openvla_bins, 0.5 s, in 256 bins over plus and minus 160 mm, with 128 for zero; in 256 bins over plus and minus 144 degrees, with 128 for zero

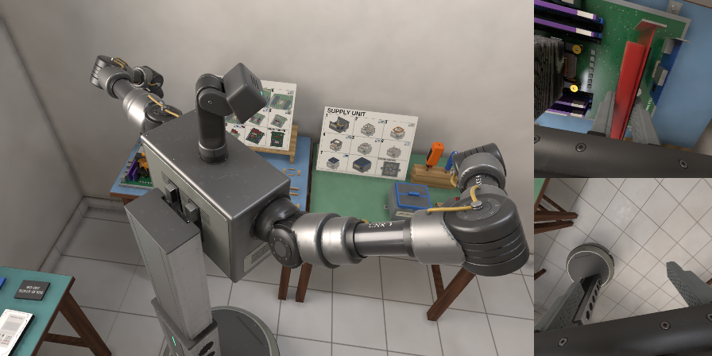R 459 167 983, -5 69 73, 69 55 -47, 110. L -484 -200 1740, -5 69 72, 13 -71 69, 22. Base. Camera 2129, 4 -69 -73

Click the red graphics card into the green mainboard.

128 128 128 128 128 128 255 128 131 131 128 128 128 0 128 128 128
